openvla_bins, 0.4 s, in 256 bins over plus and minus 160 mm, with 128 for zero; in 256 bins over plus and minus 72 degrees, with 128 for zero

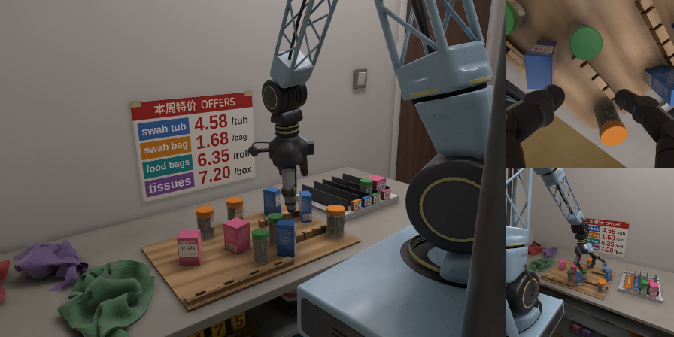R 105 74 993, 11 91 40, 16 -42 89, 55, tips 0 -40 176, 30 123 159, 0 38 178, -30 124 157. Camera 499, -4 -96 -28

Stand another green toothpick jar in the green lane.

79 144 83 133 149 136 92 128 128 128 128 128 128 128 128 128 128 128 128
